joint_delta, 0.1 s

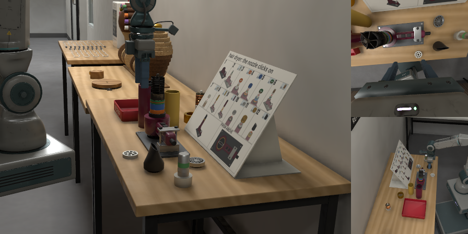R joints 6 -3 -28 120 -2 63 -11, 344 -197 205, 0 -1 -100, -36 -93 1, 64. Torso joints 424. Base. Camera -388 -1275 471, 60 75 -27, 79 -62 3

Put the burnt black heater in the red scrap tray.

R474521532427514556549500 B500500500
